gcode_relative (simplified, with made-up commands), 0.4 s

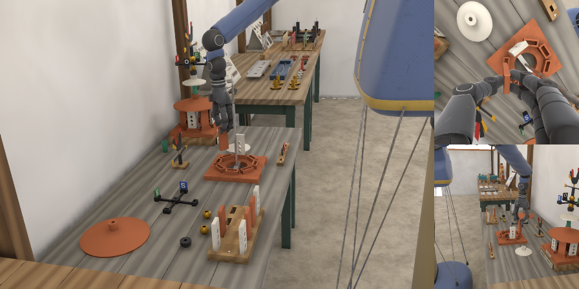R 653 -410 167, -4 4 -100, -66 75 5, 6, tips 0 -15 175, 15 13 178, -15 14 178. Base. Camera 327 1248 784, 19 -91 -38, -98 -18 -6

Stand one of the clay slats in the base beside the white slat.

G91 G1 X-6.2 Y-1.7 Z-19.6 A0.1 B-0.1 C-0.9 S0.0
